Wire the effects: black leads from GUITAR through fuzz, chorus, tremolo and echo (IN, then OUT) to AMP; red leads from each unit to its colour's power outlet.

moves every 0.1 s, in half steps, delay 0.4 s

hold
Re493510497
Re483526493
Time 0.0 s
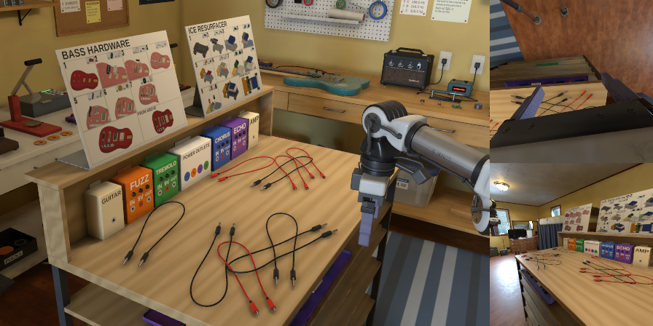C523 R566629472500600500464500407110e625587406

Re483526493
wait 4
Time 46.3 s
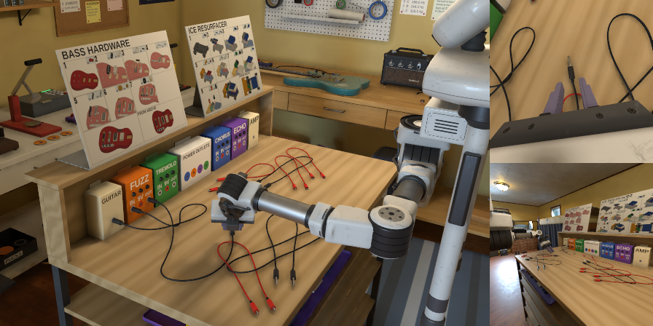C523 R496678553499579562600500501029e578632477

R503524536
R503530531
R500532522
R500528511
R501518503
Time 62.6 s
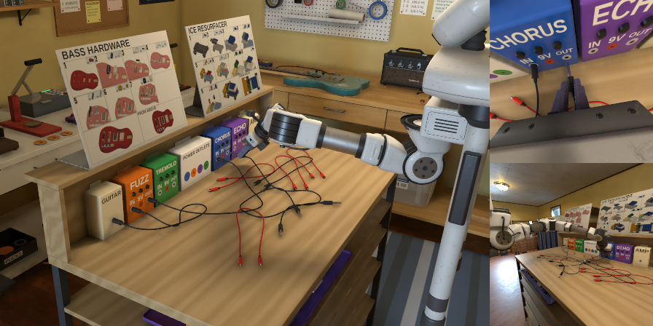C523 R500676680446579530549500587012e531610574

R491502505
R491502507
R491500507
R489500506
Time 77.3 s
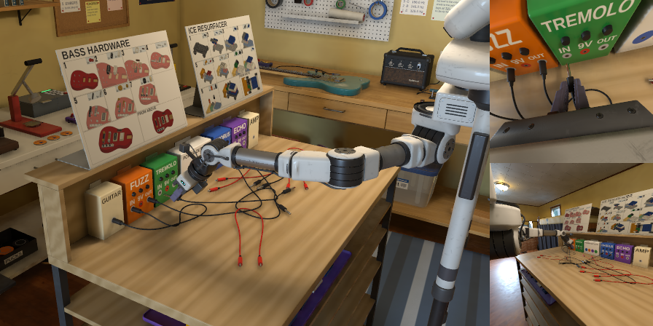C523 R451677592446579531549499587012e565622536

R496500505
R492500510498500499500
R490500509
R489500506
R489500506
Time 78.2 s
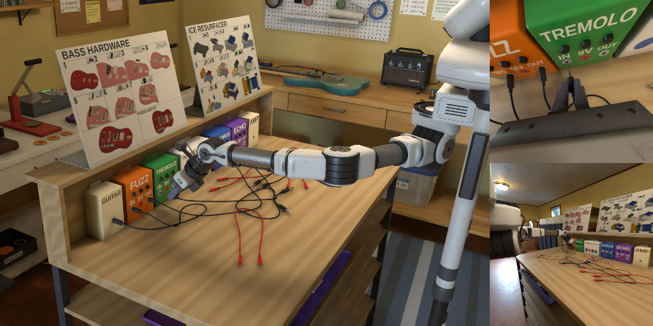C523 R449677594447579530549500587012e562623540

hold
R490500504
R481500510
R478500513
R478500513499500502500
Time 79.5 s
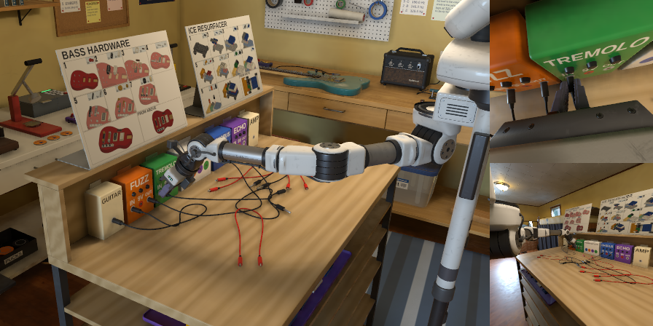C523 R442676598448580530549500587012e557624549

R503500499
R503500499
hold
hold
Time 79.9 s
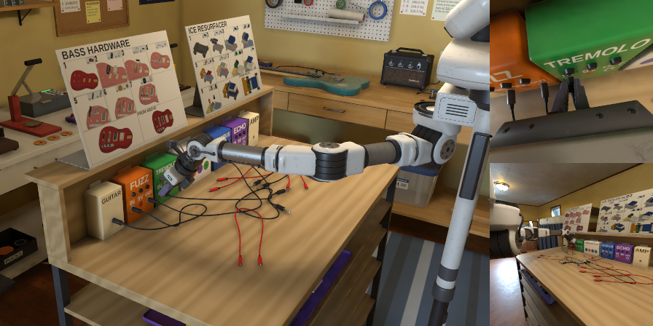C523 R442677598448580529549500587012e557624549

R503500499502500501510
hold
hold
hold
hold
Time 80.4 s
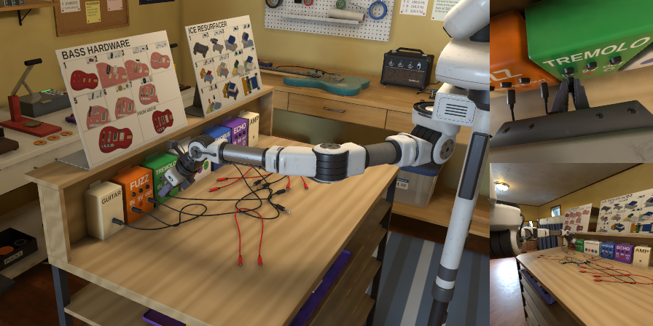C523 R442677598446579530549501587012e558624548

hold
R503492497
R512480492
R532458489500506500500
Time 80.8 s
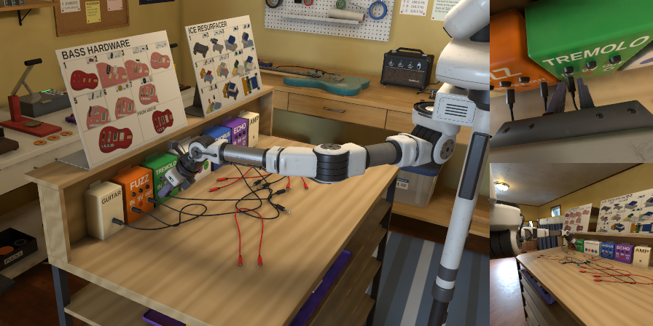C523 R442677598446579530549500587022e558624547

R557438486500514500500
R579442497500530500508
R591466520500552500500
R595492536501566498500
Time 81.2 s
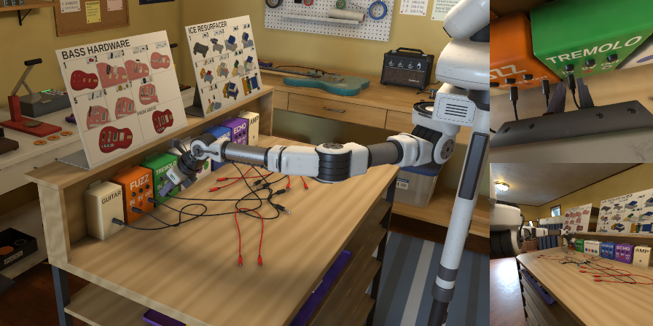C523 R444674596446578530549500587022e559623546

R596500541501572498500
R598500540500572500500
R598502540500572500500
R598502540500572500500
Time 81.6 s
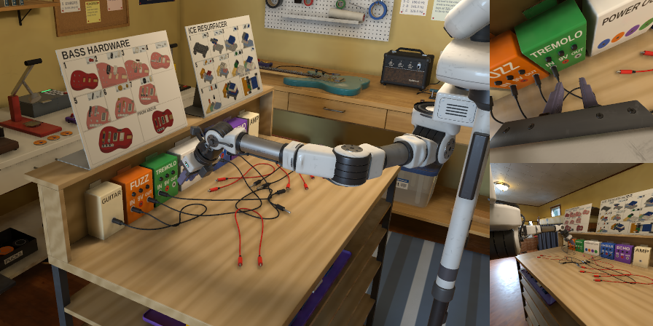C523 R461664598456578544571500570030e567619534

R599502538500572500500
R600502536500572500500
R601502534501572498500
R599502533499572497500
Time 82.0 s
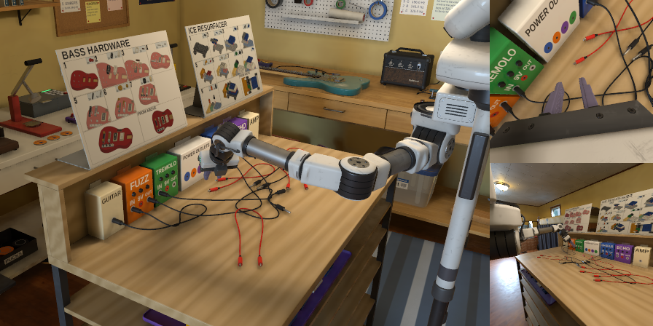C523 R481664606483579560596501526030e570626529

R599502532498572499500
R598502531500572500500
R596504528501572498500
R583522525501562498500
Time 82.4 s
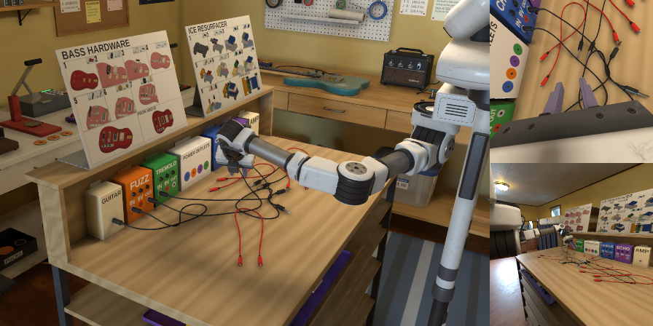C523 R502664614515579560597501475030e570630530

R562552518500546500500
R537562511500528500500
R516550504498514499500
R504530501
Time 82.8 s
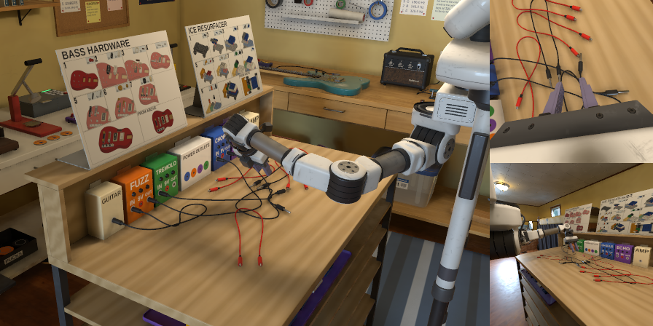C523 R523665620542579545572501431030e566631535

R500516500
R500508500
hold
hold
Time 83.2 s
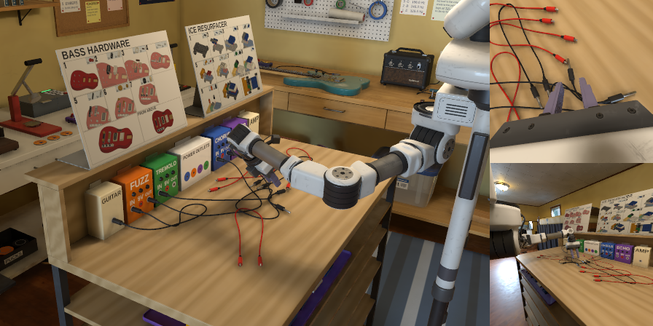C523 R529676622550579536558500419030e565637538

hold
hold
hold
R498500499
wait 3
R514506508
R526516517
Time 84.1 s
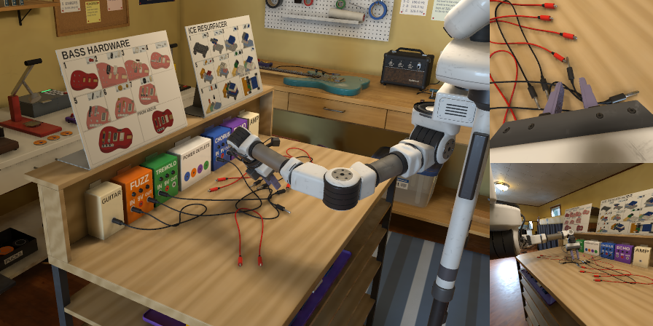C523 R529677622550579536558500419030e565638538

R530526521501500498500
R527530519
R516532513e505514498
R508528507e503508499
R502518501
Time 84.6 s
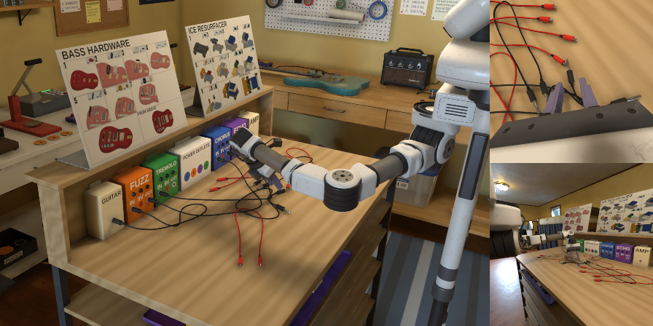C523 R532679624550579536558500419030e565639538

R500506500
hold
R500502500500500500470
hold
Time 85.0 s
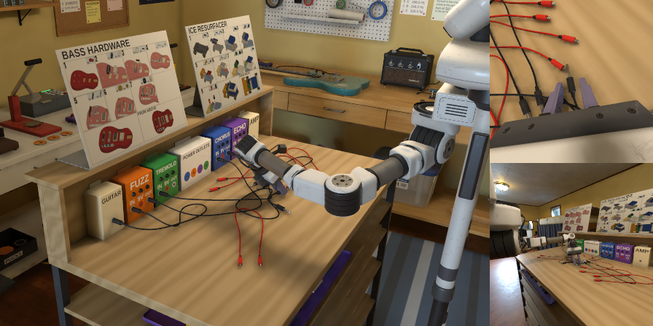C523 R536685627550578536558500419030e566642538

hold
hold
hold
hold
hold
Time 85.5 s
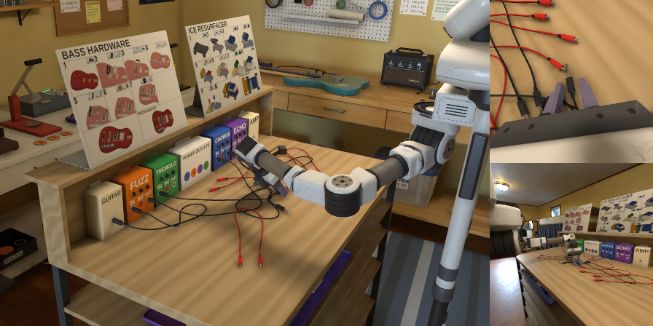C523 R536686626551578536558500419023e566642538

hold
R499486502
R497464501501498503500
R486432497501488503500
R473414491500474500500
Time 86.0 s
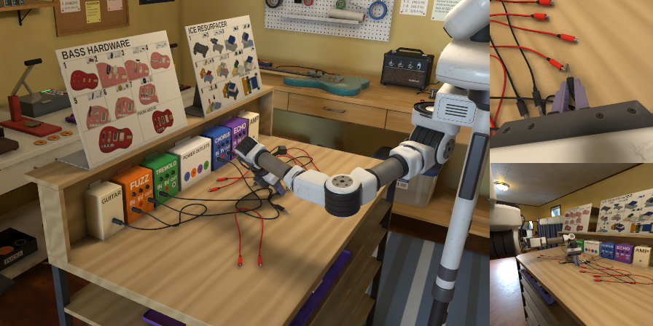C523 R536686626551578536558500419012e566642538

R450434486501456498500
R429468482501440498500
R418488480502430501500
R418494478502428501500
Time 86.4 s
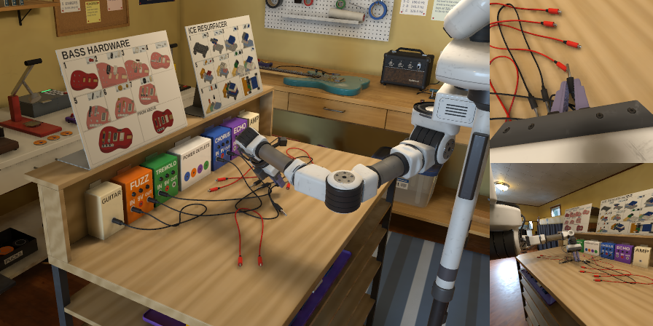C523 R534676626547579539563501423012e566639537

R419496476502430501500
R417498475500430500500
R415498474500430500500
R417498471500430500500
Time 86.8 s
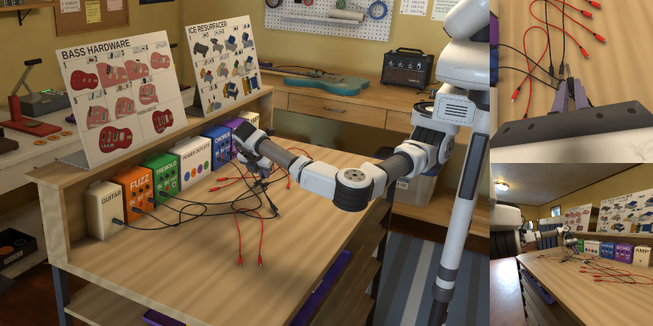C523 R519669622526578556591501458012e570635531

R419498472499430502500
R420498470499430502500
R418496469500430500500
R418496467500430500500
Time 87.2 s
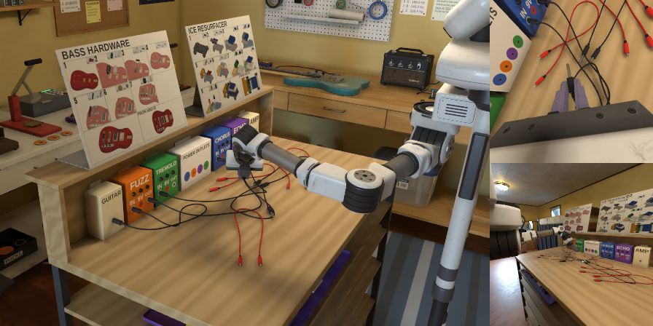C523 R501668617495578562600500508012e575633525

R421498466500430500500
R422502469500432500500
R422528486500448500500
R427552505500468500500
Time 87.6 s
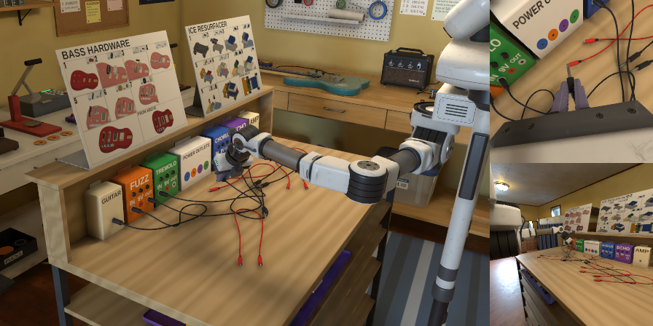C523 R484668610465578552583500556012e576626524

R444546516499486502500
R465524516
R483508510
R491504505
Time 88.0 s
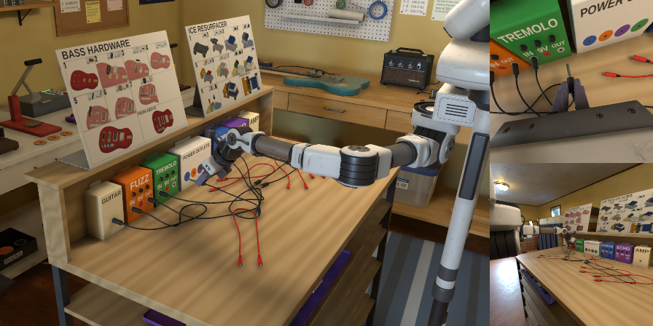C523 R467671605447578533552499585012e571618529

R494504504
R496502505
hold
R500500500
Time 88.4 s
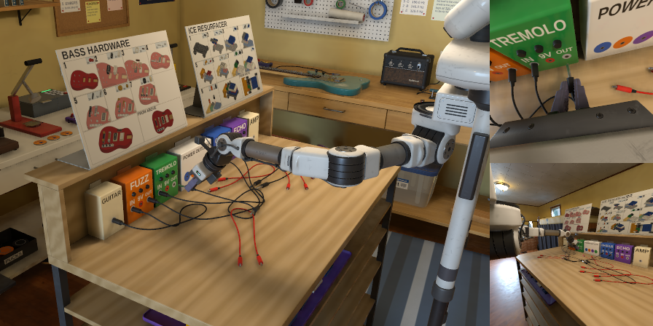C523 R461676608445578531549500587012e565621536

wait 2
R495500502499498497500
R489502506
R486502507
R487502506
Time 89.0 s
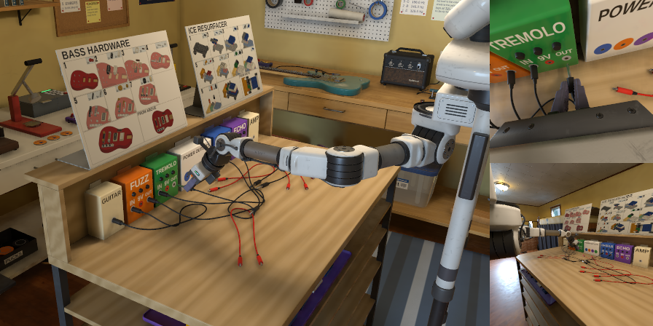C523 R460676608445578531549500587012e564622537

R490500504
R491500505
R494500504
hold
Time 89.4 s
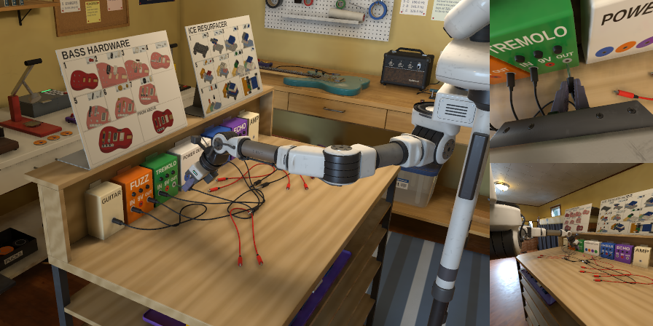C523 R458677609446579530548500587012e563622539

hold
hold
hold
R491500505
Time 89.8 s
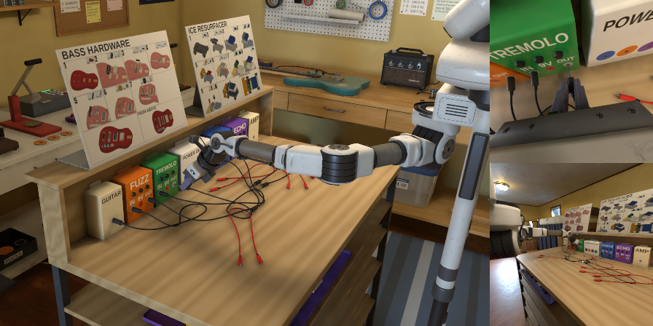C523 R456676610446579530549500587012e562622541

R483500510
R478500513
R478500513
R476500512500500500500
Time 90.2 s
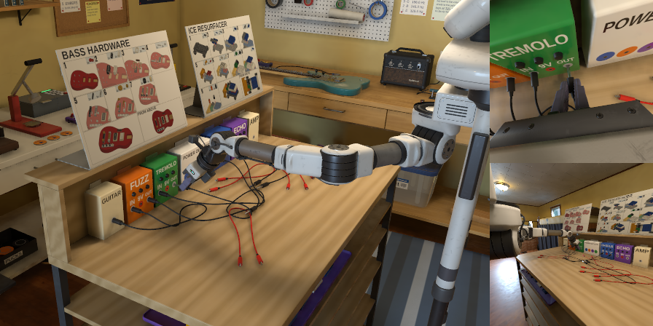C523 R456676610446579530549500587012e561622541

R473500513
R473500513
R480498511
R484498508
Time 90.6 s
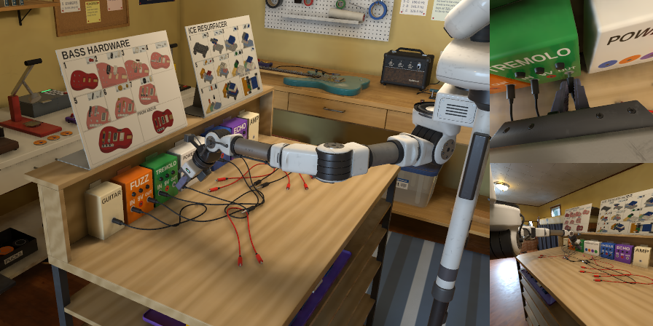C523 R453677612447579530549500587012e559623545

R486498507
R492498503
R500498500
R503498499
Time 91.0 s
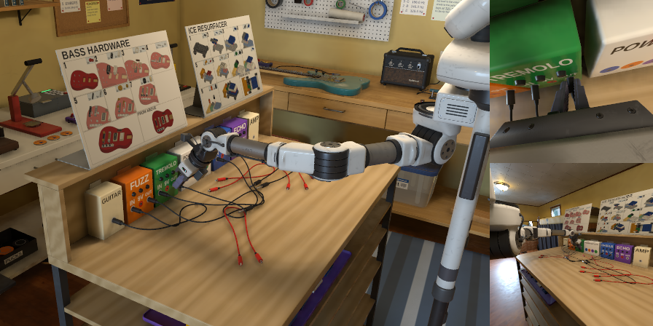C523 R451677614448580530549500587012e557623549

R503498497
hold
hold
R500498500
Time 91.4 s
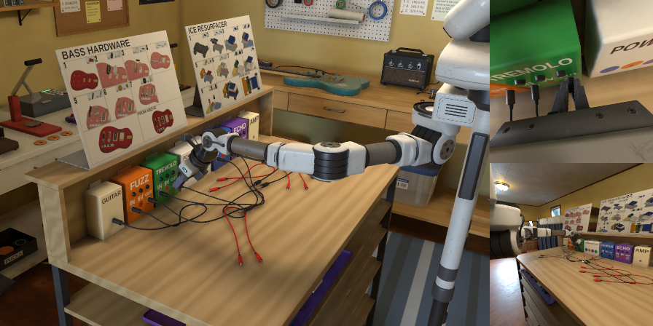C523 R451677614447579530549500587012e558623548

hold
hold
hold
R501500498500500500510
hold
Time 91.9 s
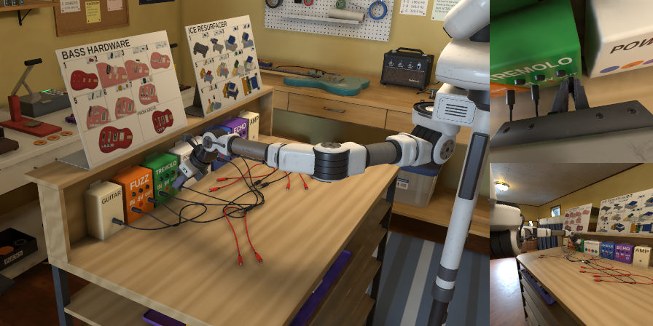C523 R451677614447579530549500587012e558623548

hold
hold
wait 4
R504494500
R511484494
